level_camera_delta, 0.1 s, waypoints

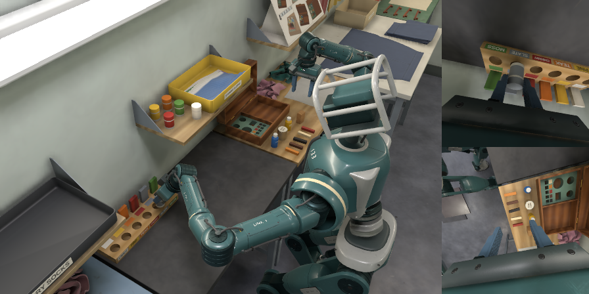R 325 876 1383, 0 100 1, -85 0 53, 58. L -212 1069 991, -49 82 30, -52 0 -85, 32. Base. Camera 1958, 0 65 76, 100 0 0

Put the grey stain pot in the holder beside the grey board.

R500500500 L484511510499499501490 B500500500
